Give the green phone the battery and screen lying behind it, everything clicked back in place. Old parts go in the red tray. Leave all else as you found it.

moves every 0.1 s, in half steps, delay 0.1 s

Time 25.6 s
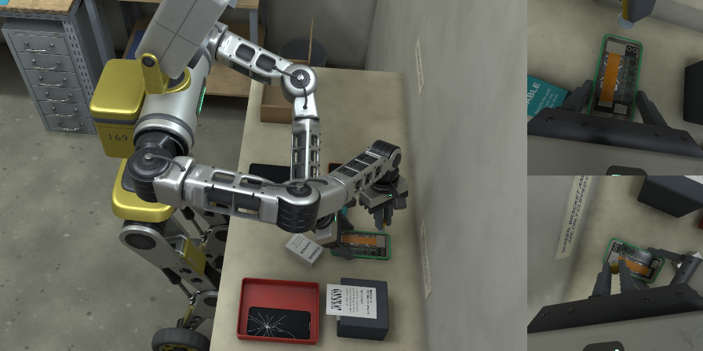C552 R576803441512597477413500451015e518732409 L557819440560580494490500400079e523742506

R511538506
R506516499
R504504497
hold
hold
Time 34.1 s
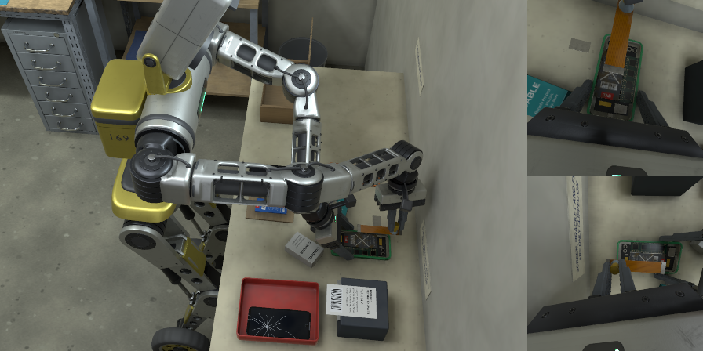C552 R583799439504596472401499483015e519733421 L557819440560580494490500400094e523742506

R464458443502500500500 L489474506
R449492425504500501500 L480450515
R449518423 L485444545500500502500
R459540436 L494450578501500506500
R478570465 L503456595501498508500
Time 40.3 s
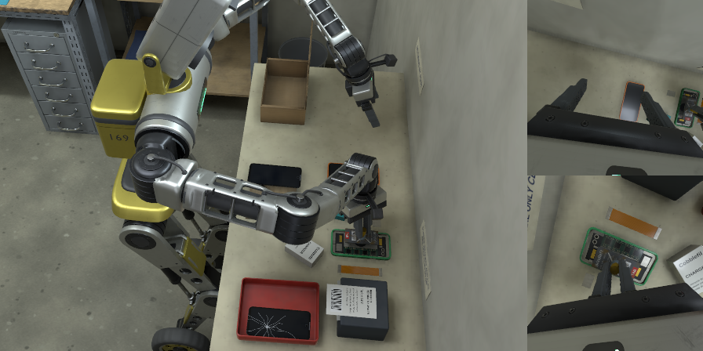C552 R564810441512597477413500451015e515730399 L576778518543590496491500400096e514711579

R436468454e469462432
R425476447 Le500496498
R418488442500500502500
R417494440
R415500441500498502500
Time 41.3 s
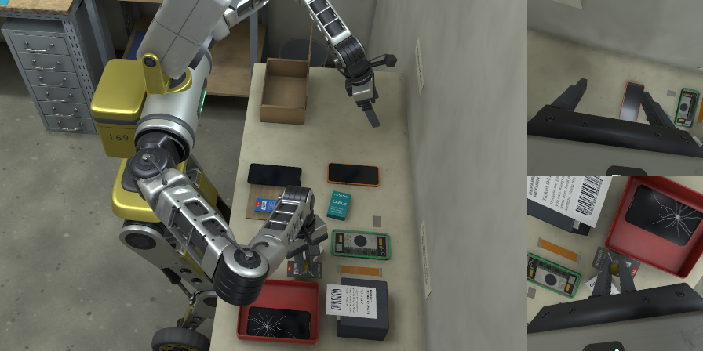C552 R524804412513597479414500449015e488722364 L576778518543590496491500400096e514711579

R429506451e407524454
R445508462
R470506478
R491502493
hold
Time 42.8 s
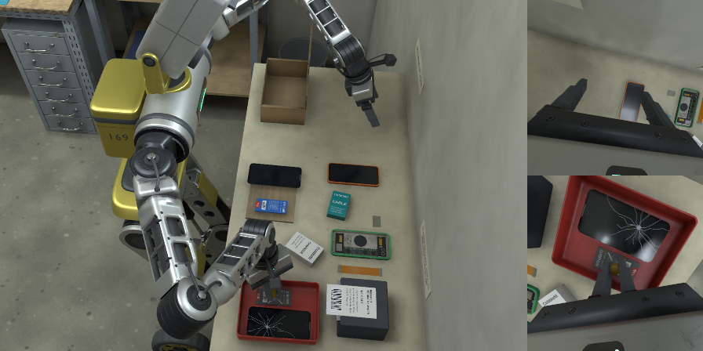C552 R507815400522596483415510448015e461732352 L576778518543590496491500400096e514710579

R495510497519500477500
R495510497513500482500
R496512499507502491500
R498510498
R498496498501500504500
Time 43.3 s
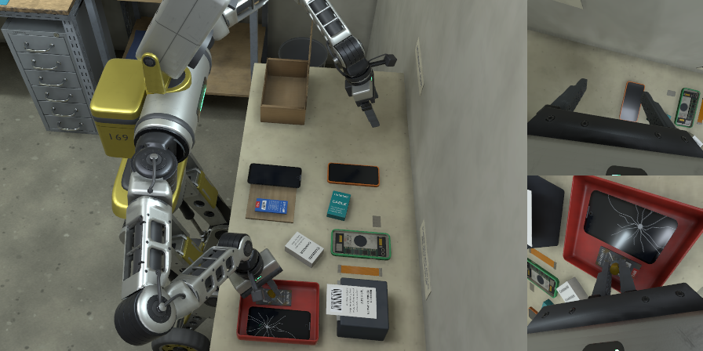C552 R506815400539592493419531451015e449732350 L576778518543590496491500400096e514710579

R498482500499500506500
R502474502492500511500
R504474501487500520500
R506478501486500525500
R504480501486500527500
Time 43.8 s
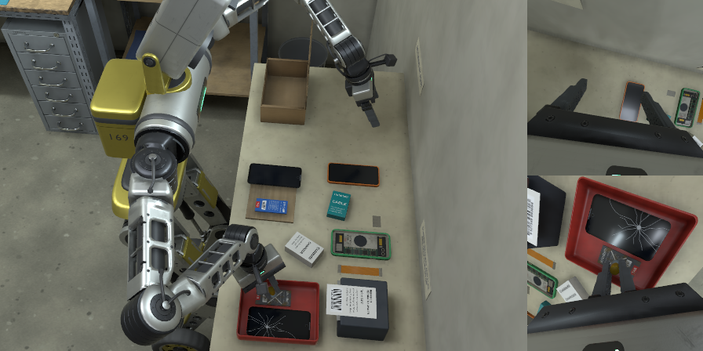C552 R506810400530595488416520449015e453731351 L576777518543590496491500400096e514710579

R502482502487500522500
R502486502490500516500
R500492502493500509500
R500498500
hold
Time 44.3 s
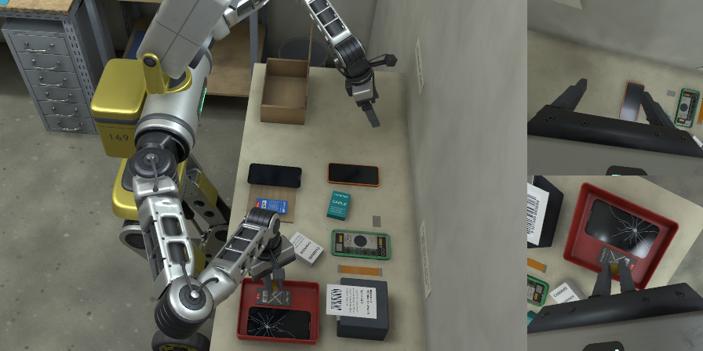C552 R507806401513597478414499448015e467729353 L576778518543590496491500400096e514710579

hold
hold
R499500533500498500500
R499502569500496500500
R501502593500496500500
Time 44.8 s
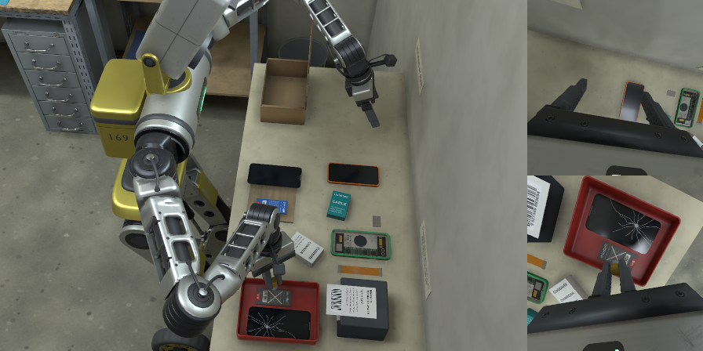C552 R507806405513597478415499448015e469730354 L576777518543590496491500400096e514710579

R501502605502494500500
R500500609502494500500
R500502609500494500500
R500502611500494500500
R502502611502494500500
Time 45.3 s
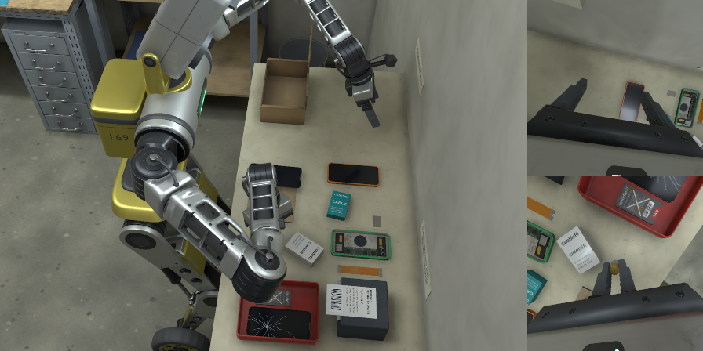C552 R507807434514597479418499443015e498736373 L576778518543590496491500400096e514710579

R502502609502494500500
R499502608500494500500
R499500595500494500500
R500500575502494500500
R501502542
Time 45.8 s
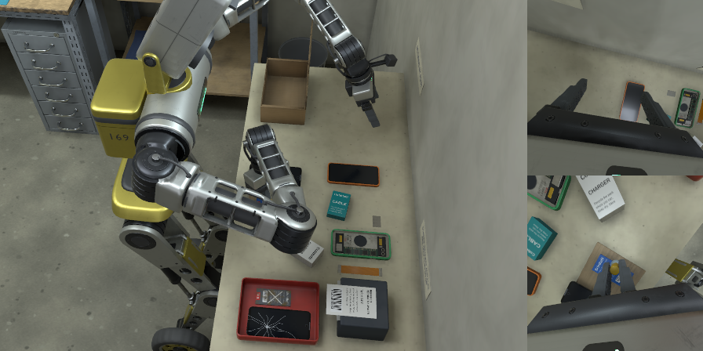C552 R507807464515597480421500439015e515743406 L576778518543590496491500400096e514710579

hold
R500500500
hold
hold
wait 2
R500516498
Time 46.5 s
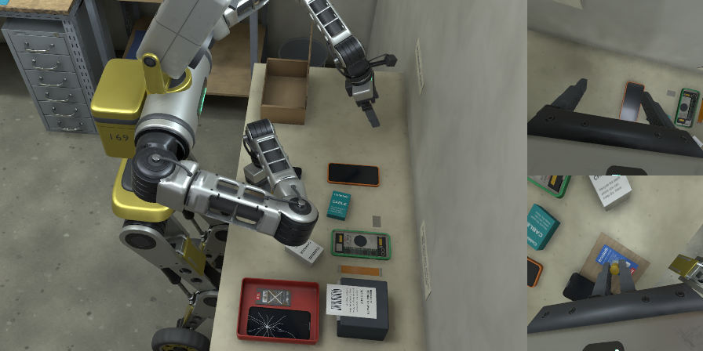C552 R507807466515597480421500438015e516743408 L576778518543590496491500400096e514710579

R498532498
R498534500
R498524500500500498500
R500512500
hold
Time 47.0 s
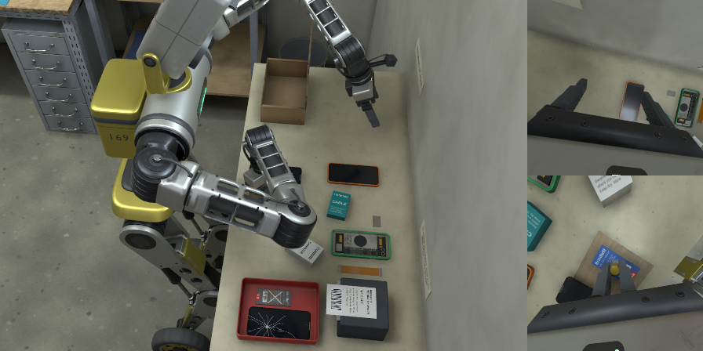C552 R506813466517597480421501438015e515746408 L576777518543590496491500400096e514710579

R500498500
R500486500
R500472500
R500468500
R500480500
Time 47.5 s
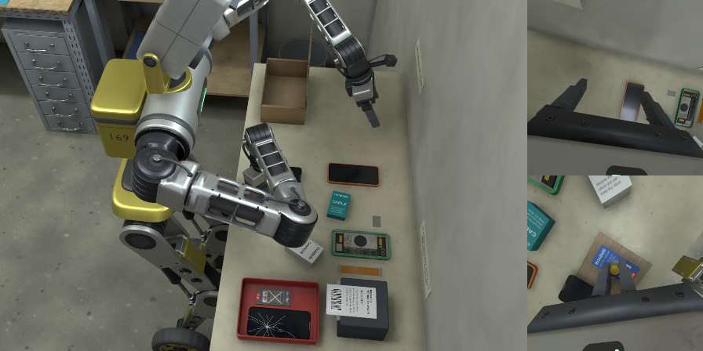C552 R506810466516597480421501438015e516745408 L576778518543590496491500400096e514710579

hold
R500498500
hold
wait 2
R530494487
R563490474
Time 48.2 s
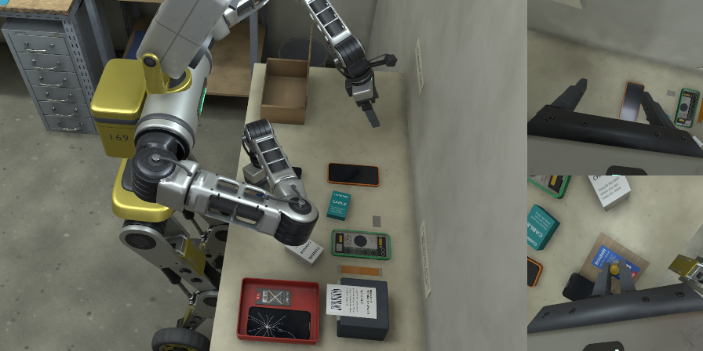C552 R507807466516597480422500438015e516742406 L576778518543590496491500400096e514710579

R583490462500500502500
R595494458
R600496455500498500500
R600498455
R600498457
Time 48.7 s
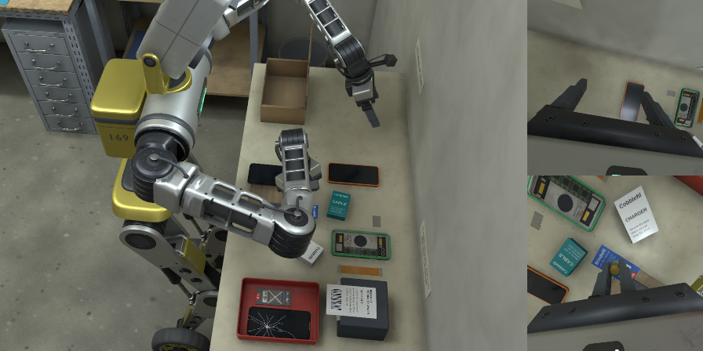C552 R532805455515597480422500438015e513736395 L576778518543590496491500400096e514710579

R598502458500498498500
R598510456
R594518456
R579526465
R561530474
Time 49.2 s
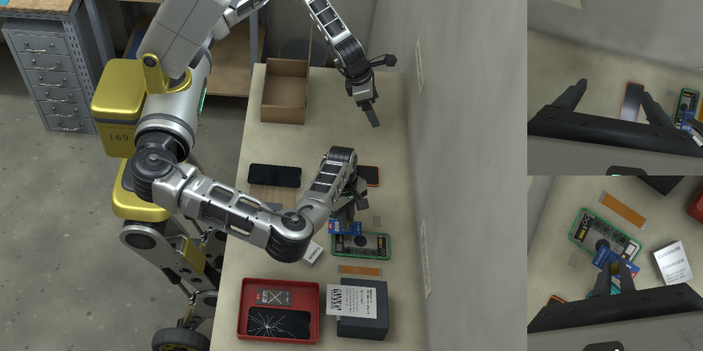C552 R559808443516597480422500437015e513737395 L576778518543590496491500400096e514710579

R532520487
hold
hold
hold
R500502500
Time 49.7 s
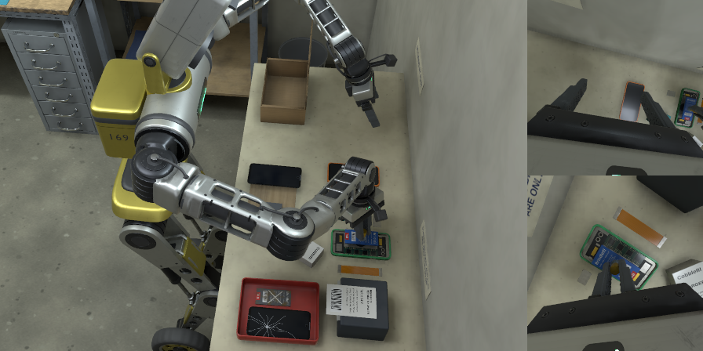C552 R565811441516597480422500437015e513738397 L576778518543590496491500400096e514710579

hold
hold
hold
R500506502499500496500
R503512504501500492500
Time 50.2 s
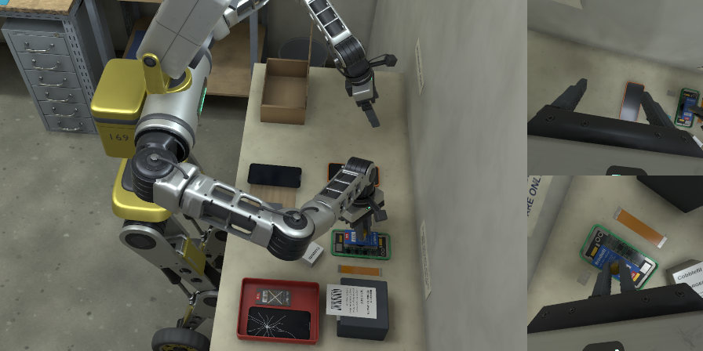C552 R565812441517597480422500437015e513738397 L576778518543590496491500400096e514710579

R502516502501500492500
R502514500
R496510499500500498500
R490506502500500500500
R494510501499500506500
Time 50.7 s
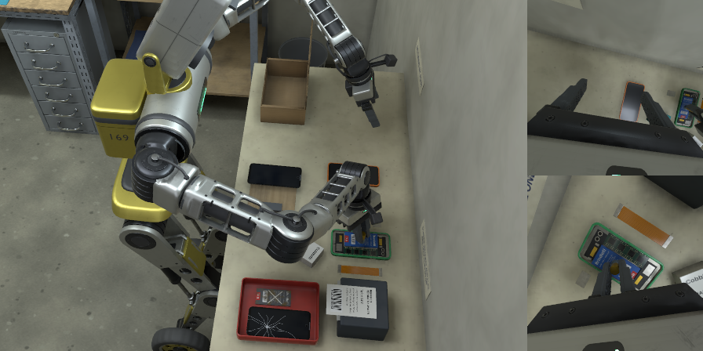C552 R564815441521596480423504437015e513740396 L576778518543590496491500400096e514710579

R502516500500500512500
R504514499495500517500
R502514500489500520500
R502512500481500523500
R502512502478500528500
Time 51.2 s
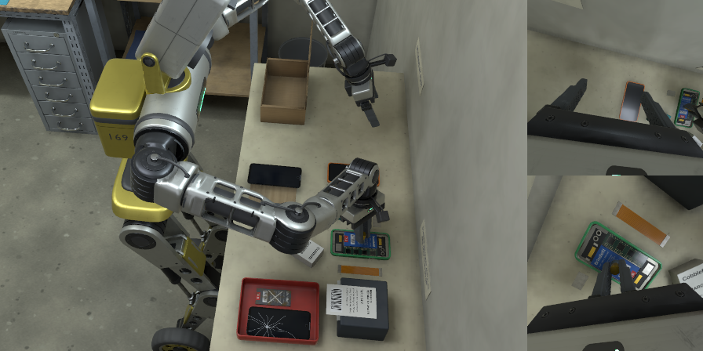C552 R565816441507596473423488438015e516741405 L576777518543590496491500400096e514710579

R500512502480500528500 L502502500
R498512500485498523500
R498514498492498515500
R496512499
R500496498
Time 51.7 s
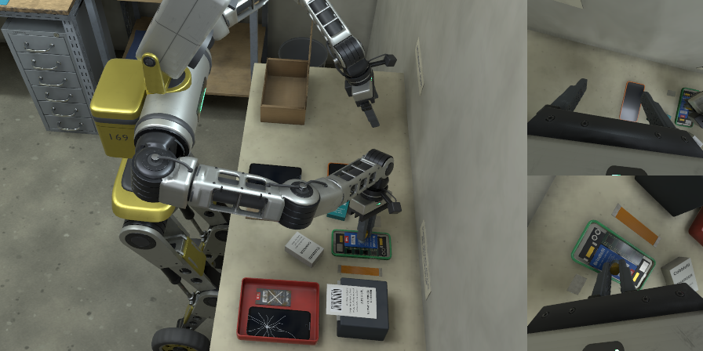C552 R566816442493593463426470440015e518742417 L576778518543590496491500400096e514710579

R500482498502500498500
R502476498508500489500
R498484498515500481500
R498490498519500479500
R498490498519500477500
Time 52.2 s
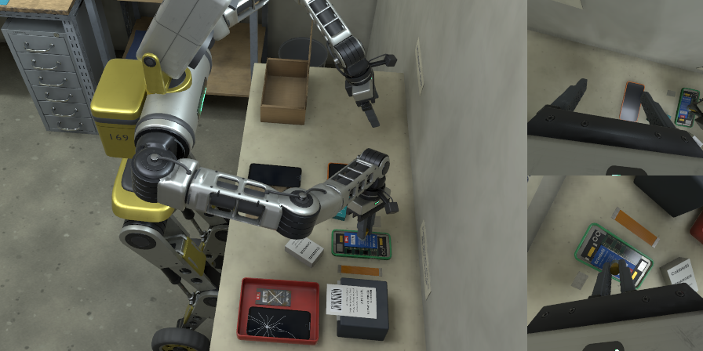C552 R565812441502595470424482438015e517739409 L576778518543590496491500400096e514710579

R498492498515500481500
R498494498512500486500
R500496500507500493500
R500498500504500497500
hold
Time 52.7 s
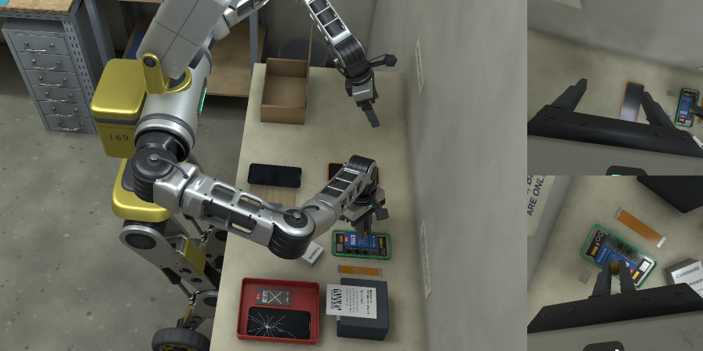C552 R565810441515597481423500437015e513738397 L576778518543590496491500400096e514710579

hold
hold
R496502476498506500500
R492504453498512500500
R489504431500516500500
R488504423500518500500
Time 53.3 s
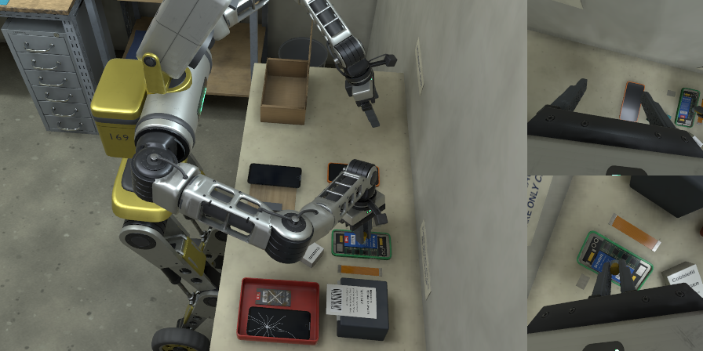C552 R564811436515597480420500440015e512738394 L576778518543590496491500400096e514710579

R489504431500516500500
R491504447500512500500
R495502470
R499500492498502500500
hold
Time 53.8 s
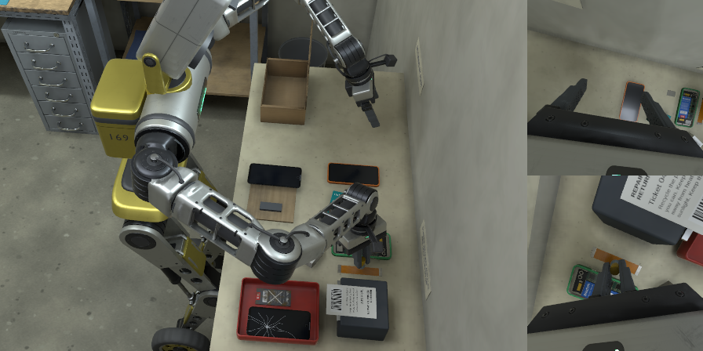C552 R562812420512597478413500450015e506737383 L576778518543590496491500400096e514710579

hold
hold
hold
hold
R502518500502500500500
R502532500
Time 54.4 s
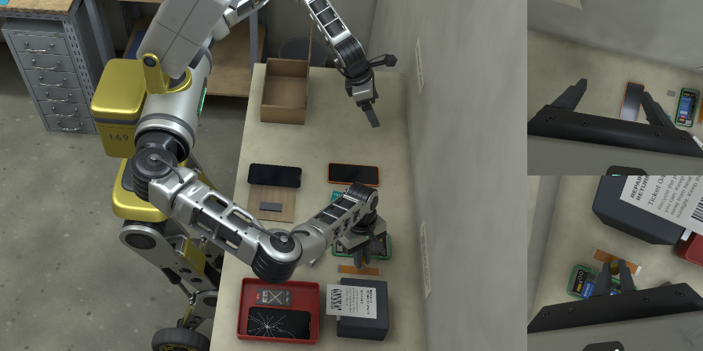C552 R562813420512597478413500451015e506738384 L576778518543590496491500400096e514710579

R502534498
R500524498
R500512500
hold
R500496500
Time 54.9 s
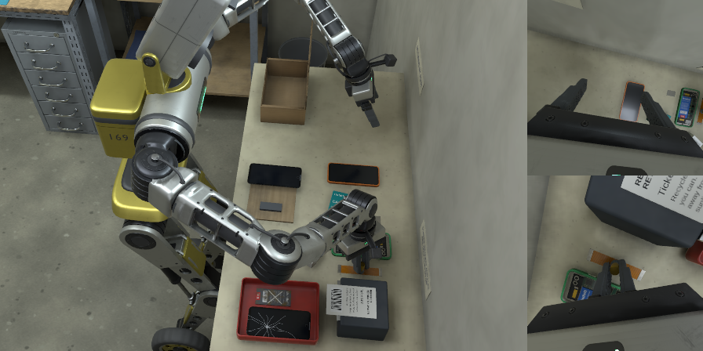C552 R562817420512597478413500451015e506740385 L576777518543590496491500400096e514710579

R500484500
R500472500
R501468504
R504480524
R506494548
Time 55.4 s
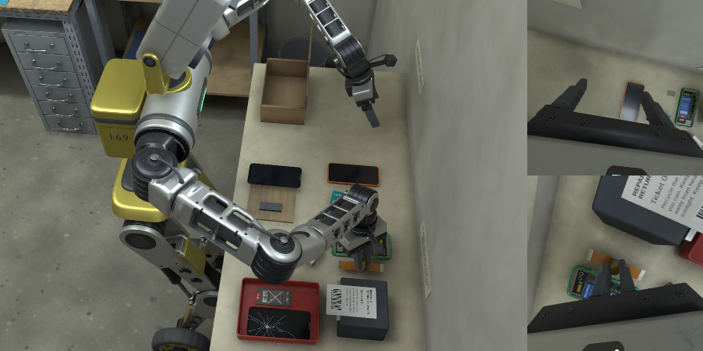C552 R562812421512597478413500451015e506738384 L576778518543590496491500400096e514710579

R509502569
R513502581500498500500
R512502573
R507502556
R503502530
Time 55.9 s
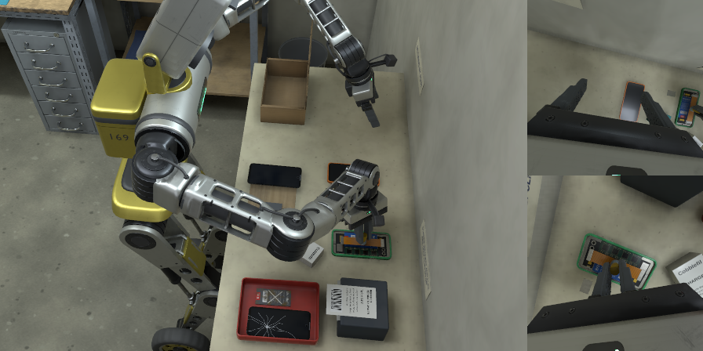C552 R565812439512597478413500450015e513739397 L576778518543590496491500400096e514710579

R502500510
hold
hold
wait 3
R500514498
R500528498500498500500
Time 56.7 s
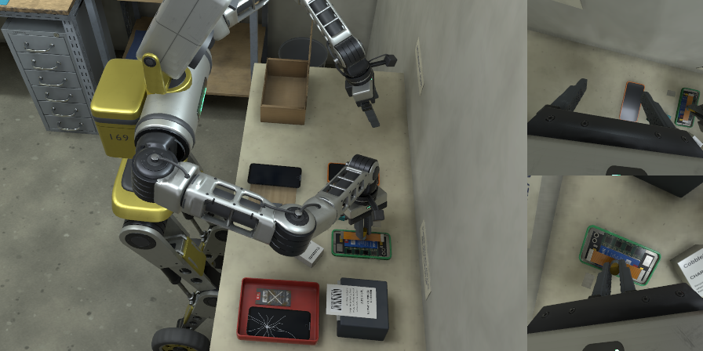C552 R565812442512597479413500450015e514740400 L576778518543590496491500400096e514710579

R500532500
R500528500
R498524498
R498524498502500500500
R498522498507500493500
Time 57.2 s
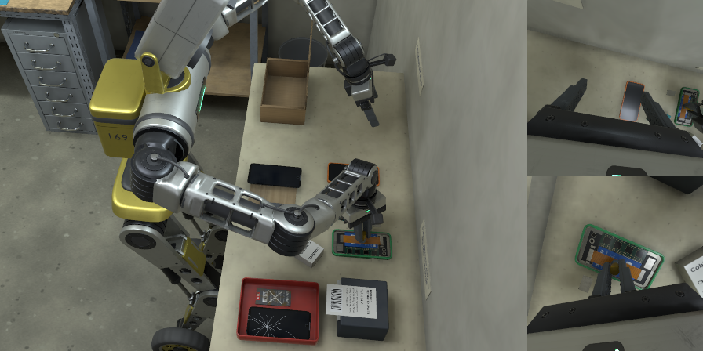C552 R565816442513597478414500449015e514742401 L576777518544590496491500400096e514710579

R495520497512500484500
R495520497515500477500
R495518497518500473500
R493516497518500475500
R493516497515500481500e480506467
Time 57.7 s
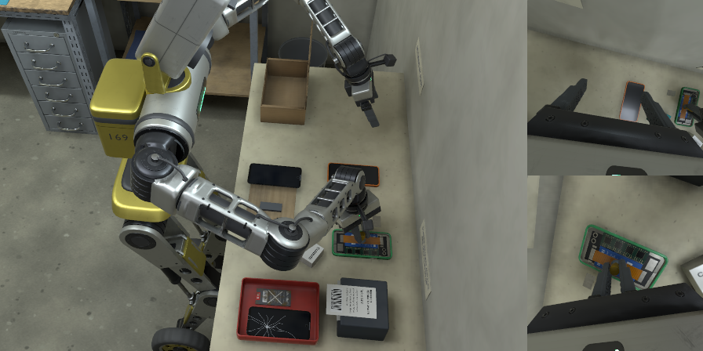C552 R565816441529595488416520450015e510742391 L576778518543590496491500400096e514710579

R494516499509500491500
R496514499
R496500499
R498484498497502507500
R502478500492502511500
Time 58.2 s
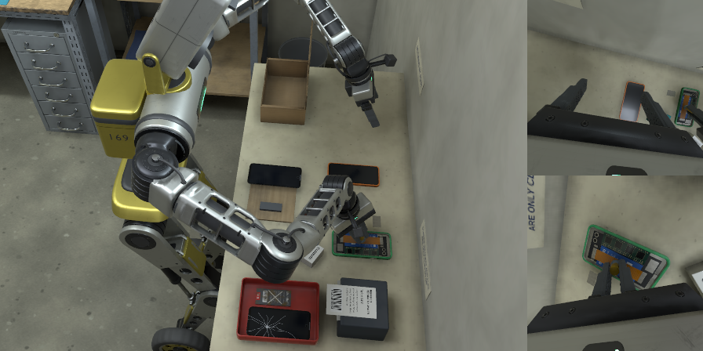C552 R564815441537593494418530452015e507741386 L576778518543590496491500400096e514711579

R503482504489500520500
R503488504486500525500
R504488501484500527500
R502490502487500522500
R502492502491500518500
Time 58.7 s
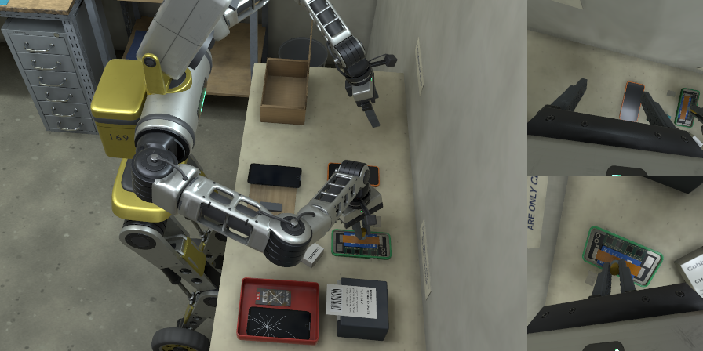C552 R565811441520597484414509450015e512738395 L576778518543590496491500400096e514711579

hold
R500500502498500502500
hold
hold
hold
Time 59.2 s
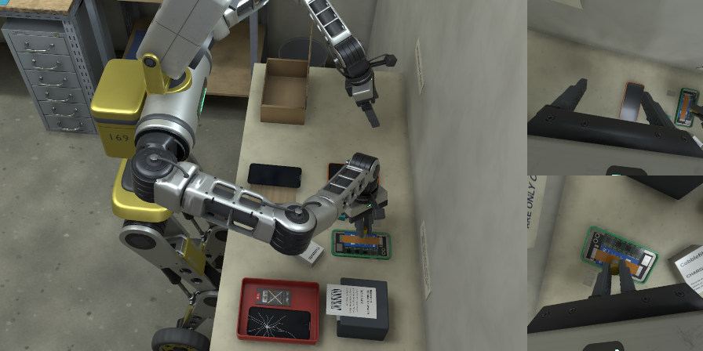C552 R565810442512597479414500450015e514738399 L576778518543590496491500400096e514711579

R508502509500490500500
R515502518500480500500
R521502527500474500500
R525502530500470500500
R527502532500470498500
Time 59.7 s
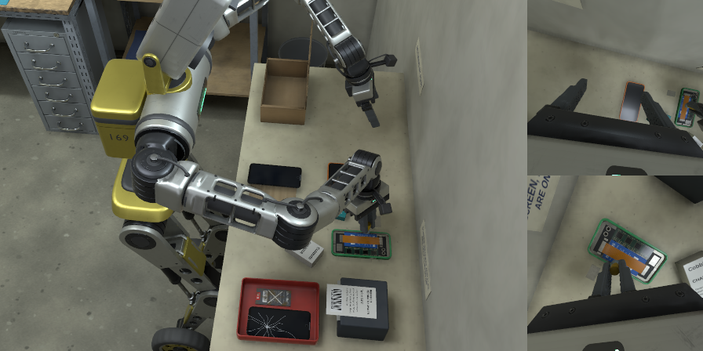C552 R569811447516597482425500434015e516738404 L576778518543590496491500400096e514711579

R527504532500468498500
R526504534500468500500
R526502532500470500500
R523502527500474500500
R518502521500480500500
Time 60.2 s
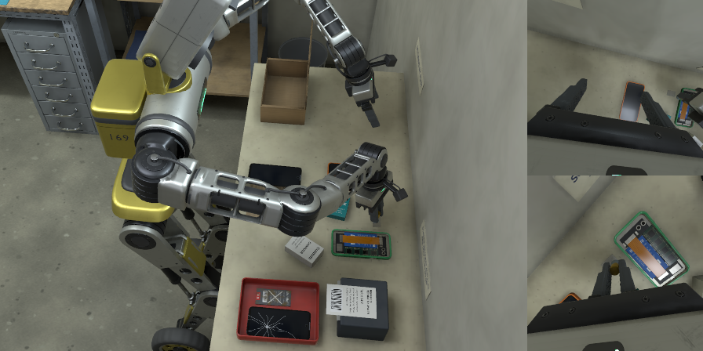C552 R576811455520597486444500417015e517739411 L576778518543590496491500400096e514711579

R508502513500488500500
hold
R500500500
hold
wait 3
R500516500500502500500
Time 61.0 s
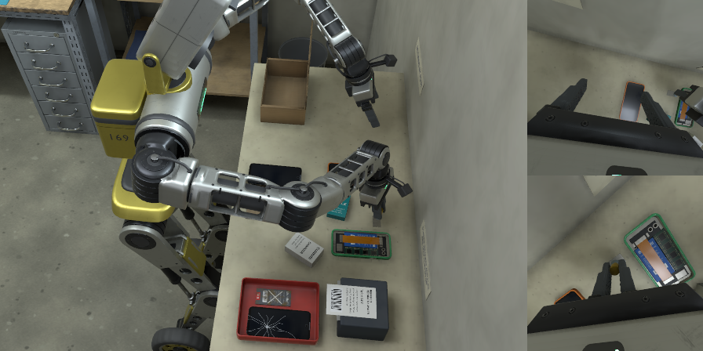C552 R577812457521597488451500413015e518739414 L576778518543590496491500400096e514711579

R502532500
R502534500502502500500
R500524498
R500514498
R500506498
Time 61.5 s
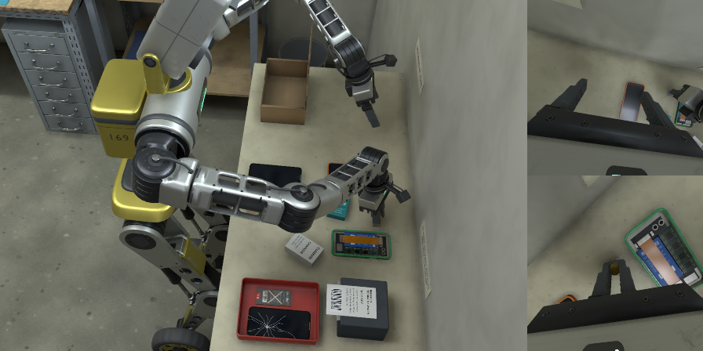C552 R578818457521597488450501414015e517743415 L576778518543590496491500400096e514710579

R500496500
R500484500
R500470498
R499468494
R501482467
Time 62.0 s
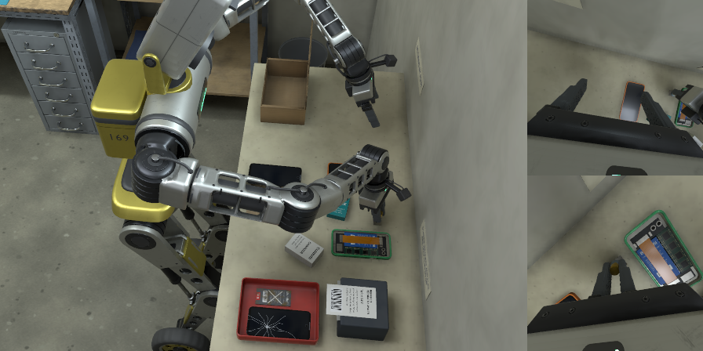C552 R578813457521597488450501414015e518740413 L576778518543590496491500400096e514711579

R501496441500498500500
R500502427
R501502431
R501502459
R500502488498498500500
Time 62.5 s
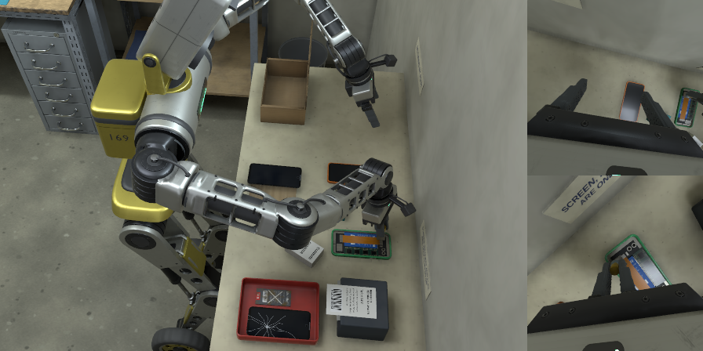C552 R578812441521597488450501413015e515739401 L576778518543590496491500400096e514711579

hold
R500500500500500500500
hold
hold
hold
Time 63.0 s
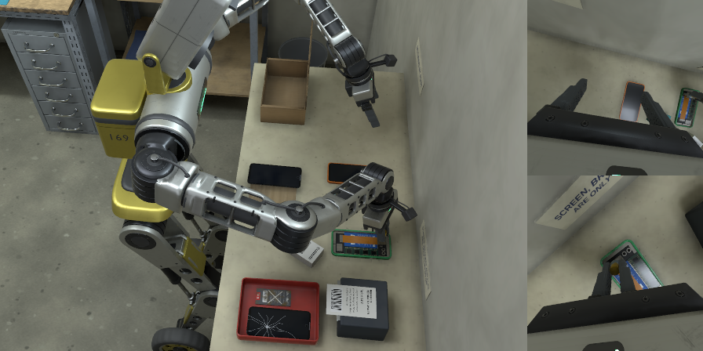C552 R578813441521597488451500413015e515739401 L576778518543590496491500400096e514711579

R502516500500502500500
R504532499500504500500
R502538502
R502534500
R500536500
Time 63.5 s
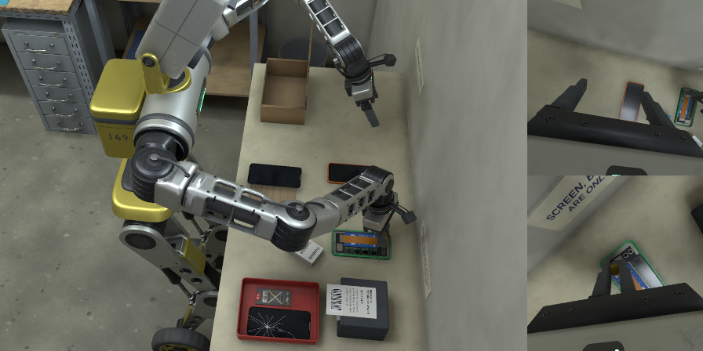C552 R579816441522597487449500414015e515741403 L576777518544590496491500400096e514710579

R500536498502500502500
R498534498510500498500
R498532498519500493500
R497530496526498488500
R495528497530498485500
